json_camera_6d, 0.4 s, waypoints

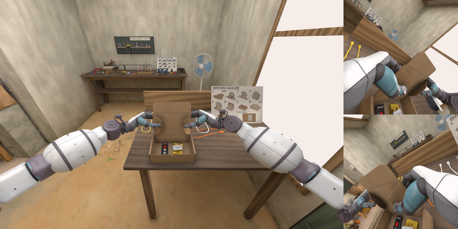R 87 44 733, -93 34 17, -5 -55 84, 45, tips 22 21 153, 30 86 154, 6 87 154. L -78 45 731, 98 21 3, -9 56 -83, 30, tips 21 -30 153, 29 -81 154, 6 -80 154. Base. Head 0 31. Camera 1413, 0 -85 -52
{"right": {"position": [0.087, 0.044, 0.733], "rotation": [-0.373, -0.766, -0.523, -0.045, -0.548, 0.835], "gripper": 0.045, "thumb": [0.022, 0.021, 0.153], "index": [0.030, 0.086, 0.154], "middle": [0.006, 0.087, 0.154]}, "left": {"position": [-0.078, 0.045, 0.731], "rotation": [0.188, -0.806, -0.561, -0.090, 0.555, -0.827], "gripper": 0.030, "thumb": [0.021, -0.030, 0.153], "index": [0.029, -0.081, 0.154], "middle": [0.006, -0.080, 0.154]}, "base": [0.000, 0.000, 0.000], "head": [0.000, 0.550]}

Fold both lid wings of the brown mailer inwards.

{"right": {"position": [0.103, 0.043, 0.734], "rotation": [-0.373, -0.769, -0.519, -0.054, -0.540, 0.840], "gripper": 0.040, "thumb": [0.022, 0.027, 0.153], "index": [0.030, 0.086, 0.154], "middle": [0.006, 0.087, 0.154]}, "left": {"position": [-0.094, 0.045, 0.731], "rotation": [0.189, -0.812, -0.553, -0.081, 0.548, -0.832], "gripper": 0.024, "thumb": [0.021, -0.037, 0.152], "index": [0.029, -0.078, 0.153], "middle": [0.006, -0.079, 0.154]}, "base": [0.000, 0.000, 0.000], "head": [0.000, 0.550]}
